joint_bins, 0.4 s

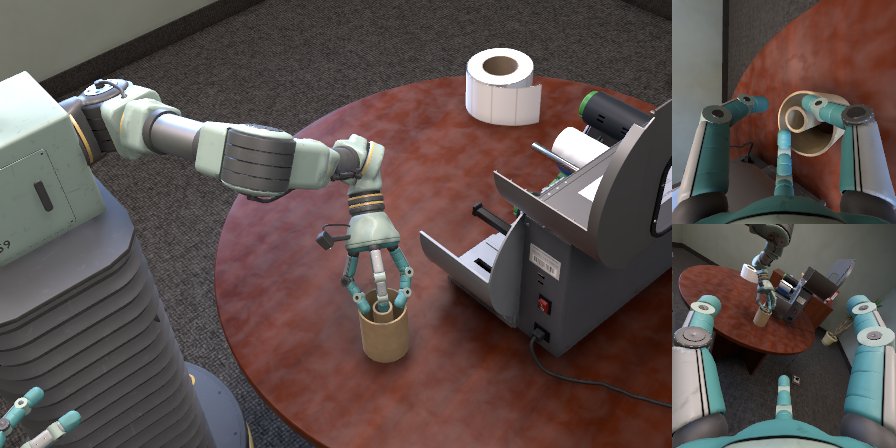R joints 106 45 -122 81 -3 77 140, 537 -109 346, -10 99 -7, 99 10 -1, 142, tips 0 -82 147, 71 41 147, -71 41 147. L joints 104 7 124 112 76 115 49, 483 410 127, 63 -38 -68, -74 -56 -37, 46, tips 0 32 147, 25 -14 146, -29 -16 147. Torso joints 302. Camera 1217 -121 1185, -61 39 -69, 61 78 -10

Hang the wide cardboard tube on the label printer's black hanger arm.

128 128 128 128 128 128 128 255 128 128 128 128 128 128 128 128 128 132 125 122 129 123 127 133 111 128 133 128 133 125 128 126 126 128 128
